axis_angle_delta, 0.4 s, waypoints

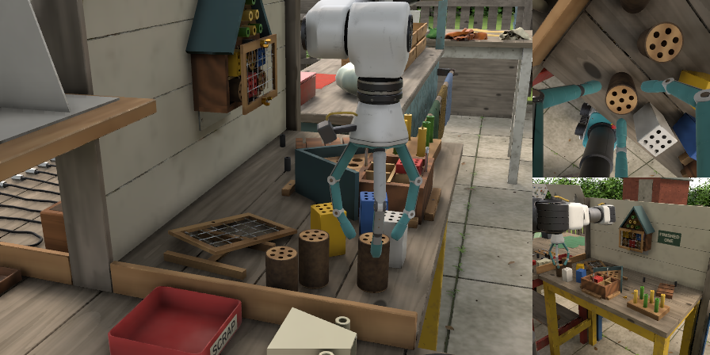R 510 40 930, 0 0 -100, -20 -98 0, 61, tips 0 -37 200, 32 19 199, -32 19 199. Base. Camera 738 821 1310, -9 -94 -34, -99 10 -2

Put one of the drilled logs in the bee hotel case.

position: 0.0 0.0 -0.6; rotation: -0.12 -0.37 -0.92 0.8; gripper: 5.8; thumb: 0.0 0.3 0.0; index: -0.2 -0.1 0.0; middle: 0.2 -0.1 0.0
base: 0.0 0.0 0.0
